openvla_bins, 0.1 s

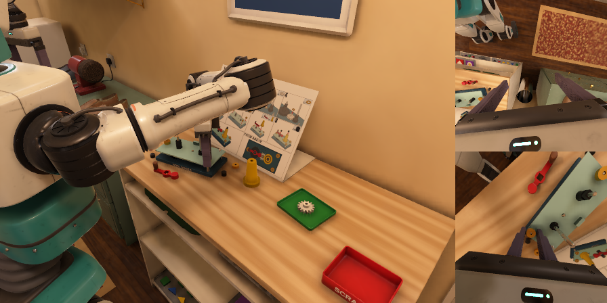R -65 26 979, 4 84 54, 0 -54 84, 31. L -619 -230 982, 3 84 54, -89 -22 40, 128. Base. Camera 1454, -3 -84 -54

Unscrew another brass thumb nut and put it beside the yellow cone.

128 128 128 129 165 152 61 128 128 128 128 128 128 255 128 128 128
